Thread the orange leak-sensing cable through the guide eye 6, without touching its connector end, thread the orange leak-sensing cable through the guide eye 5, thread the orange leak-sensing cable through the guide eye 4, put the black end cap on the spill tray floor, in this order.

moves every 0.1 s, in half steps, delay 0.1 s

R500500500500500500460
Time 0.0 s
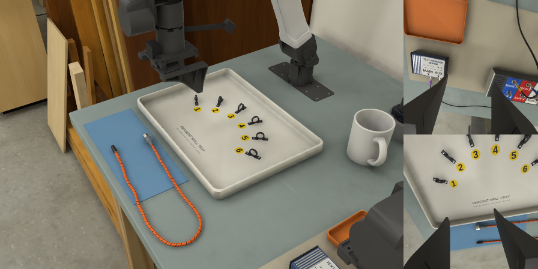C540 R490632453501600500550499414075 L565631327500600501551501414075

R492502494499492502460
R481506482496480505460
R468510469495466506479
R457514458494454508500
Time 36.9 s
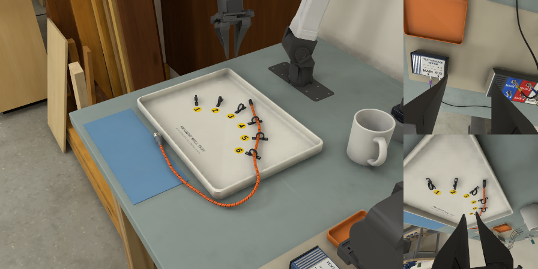C540 R515630478510586450599495513018 L565631327500600501551501414075

hold
hold
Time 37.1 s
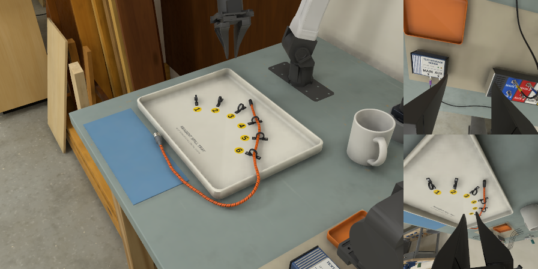C540 R515630478510586450599495513018 L565631327500600501551501414075

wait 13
R495496503
done
